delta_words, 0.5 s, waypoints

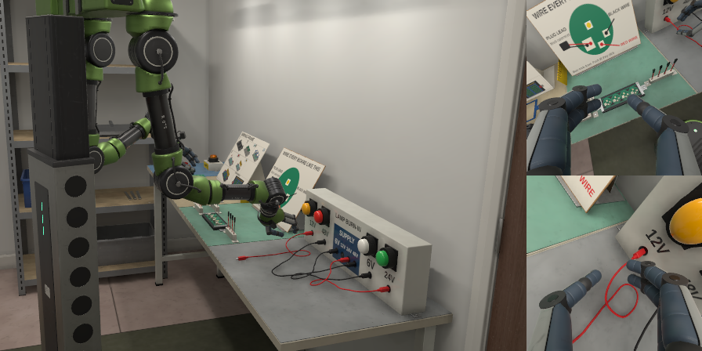R 105 624 1836, 53 65 55, 84 -50 -21, 35, tips 0 -27 145, 12 25 147, -12 26 147. L -267 442 2079, 74 65 18, -5 32 -95, 35, tips 0 27 146, 12 -26 146, -12 -26 146. Base. Camera 692, 1 22 97, 100 -3 0

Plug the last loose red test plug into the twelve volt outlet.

R left 42 down 8 near 30 tipnear 6 ccw 42 tipright 4 close 1t500500500i500501500m500501500 L right 0 tipaway 0 close 1t500500500i500500500m500500500 B500500500
